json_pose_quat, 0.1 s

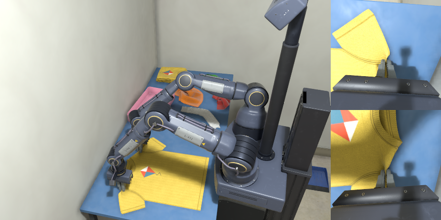R 606 4 15, 0 1 -100, 99 10 0, 5. L 575 268 15, 0 0 -100, 100 10 0, 5. Base. Camera 28 1018 1159, 30 -74 -60, -93 -36 -3
{"right": {"position": [0.606, 0.004, 0.015], "rotation": [0.002, -0.670, -0.742, -0.003], "gripper": 0.005}, "left": {"position": [0.575, 0.268, 0.015], "rotation": [0.000, -0.672, -0.741, 0.001], "gripper": 0.005}, "base": [0.000, 0.000, 0.000]}

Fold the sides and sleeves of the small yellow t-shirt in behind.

{"right": {"position": [0.601, 0.004, 0.030], "gripper": 0.007}, "left": {"position": [0.572, 0.267, 0.030], "rotation": [0.000, -0.672, -0.741, 0.000], "gripper": 0.007}}
